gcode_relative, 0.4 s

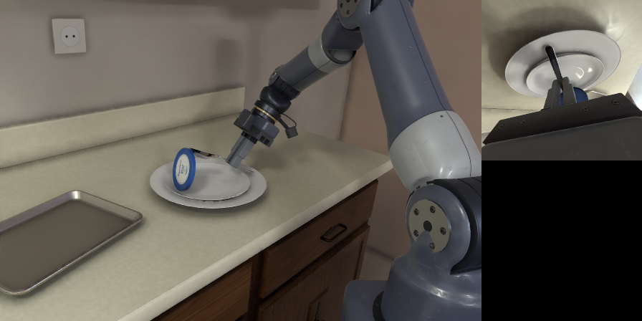R 330 -463 974, 53 26 -81, -44 90 0, 8. Camera 388 438 1345, -8 -92 -38, -100 6 7

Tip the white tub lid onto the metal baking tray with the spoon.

G91 G1 X-11.1 Y-5.5 Z1.4 A-1.3 B2.6 C0.0 S5.8
